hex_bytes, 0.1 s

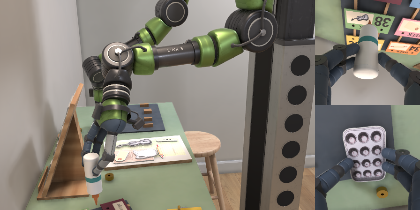R -227 500 1264, 0 100 0, -4 0 -100, 41, tips 0 -30 145, 12 29 146, -12 29 146. L -148 367 668, -38 90 -20, 47 0 -88, 25, tips 0 22 145, 12 -20 147, -12 -21 147. Base. Camera 540, -1 33 94, 100 2 0

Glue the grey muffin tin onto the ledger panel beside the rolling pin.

8488387657EC7C678ECA58008008008008008008007EE7FB800800800800800800EBF800800800800800800800800800800800800
